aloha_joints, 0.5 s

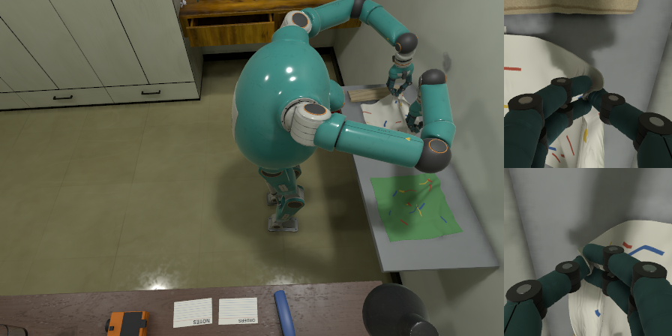R joints 89 47 -70 104 -102 87 76, 482 -86 972, 23 0 -97, -97 0 -23, 0, tips 0 -4 145, 12 4 147, -12 2 146. L joints 81 54 -66 109 -105 87 73, 476 131 953, 23 -1 -97, 97 1 23, 0, tips 0 9 146, 12 -5 147, -12 -4 147. Torso joints 483. Base. Camera -124 -782 1840, -3 53 -85, 100 -2 -5
[1.418, 0.934, -1.144, 1.906, -1.834, 1.514, 1.270, 0.00, 0.000, 0.009, 0.146, 0.012, -0.005, 0.147, -0.012, -0.004, 0.147, 1.558, 0.822, -1.228, 1.820, -1.781, 1.521, 1.324, 0.00, 0.000, -0.004, 0.145, 0.012, 0.004, 0.147, -0.012, 0.002, 0.146, 0.483, 0.000, 0.000, 0.000]

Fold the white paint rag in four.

[1.402, 0.888, -1.165, 1.789, -1.858, 1.477, 1.198, 0.00, 0.000, -0.015, 0.133, 0.012, 0.014, 0.138, -0.012, 0.015, 0.137, 1.536, 0.782, -1.246, 1.705, -1.799, 1.483, 1.246, 0.00, 0.000, 0.017, 0.133, 0.012, -0.015, 0.137, -0.012, -0.014, 0.138, 0.483, 0.000, 0.000, 0.000]
